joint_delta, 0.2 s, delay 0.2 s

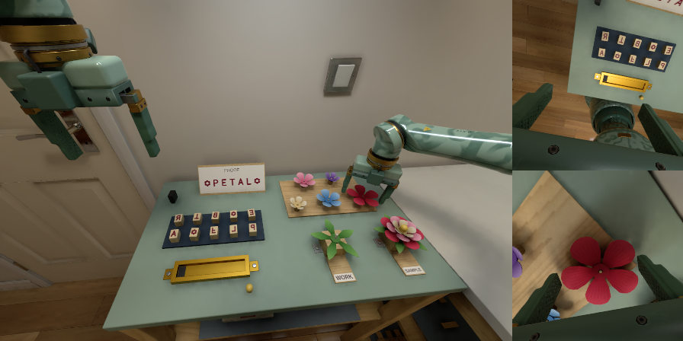R joints 111 69 -110 92 -115 93 -146, 514 -442 40, -1 1 -100, -64 -77 0, 98. L joints 139 31 -98 93 163 -123 95, 490 137 310, 0 0 -100, -18 -98 0, 110. Torso joints 221. Base. Camera 202 -20 465, 75 -18 -63, -24 -97 0

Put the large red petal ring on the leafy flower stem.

R500500500501500500501497 B500500500
